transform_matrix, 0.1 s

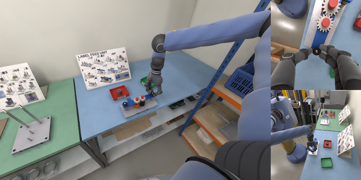R 625 -330 105, 0 0 -100, 93 38 0, 21, tips 0 -23 177, 15 21 178, -15 21 178. Base. Camera 134 -34 674, 68 -22 -70, -32 -95 0
matrix: -0.377 0.926 -0.003 0.625 0.926 0.377 0.000 -0.330 0.001 -0.003 -1.000 0.105; gripper: 0.021; thumb: 0.000 -0.023 0.177; index: 0.015 0.021 0.178; middle: -0.015 0.021 0.178
base: 0.000 0.000 0.000

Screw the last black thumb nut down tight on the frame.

matrix: -0.652 0.759 -0.004 0.625 0.759 0.652 -0.001 -0.331 0.002 -0.004 -1.000 0.106; gripper: 0.026; thumb: 0.000 -0.026 0.177; index: 0.015 0.024 0.178; middle: -0.015 0.024 0.178
